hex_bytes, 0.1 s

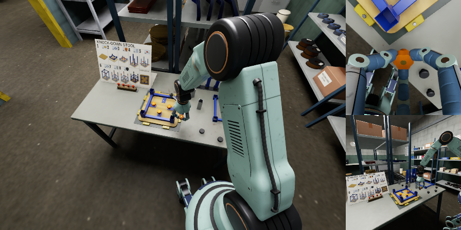R 52 665 425, 0 100 0, 98 0 20, 21, tips 0 -18 145, 16 9 145, -16 10 146. Base. Camera 783, 0 84 55, 100 0 0

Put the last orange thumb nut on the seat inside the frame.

800800800800800800F4F800800800800800800800800800889810800
